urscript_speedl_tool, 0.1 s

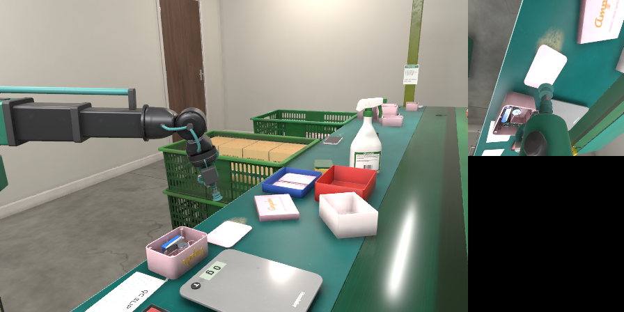R -53 316 757, 25 97 1, 95 -25 18, 40. Camera 407, -1 27 96, 100 4 0

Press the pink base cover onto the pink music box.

speedl(in_tool([-0.038, 0.028, 0.159, 0.72, 0.09, 0.00]), a=5)
rq_move(0)
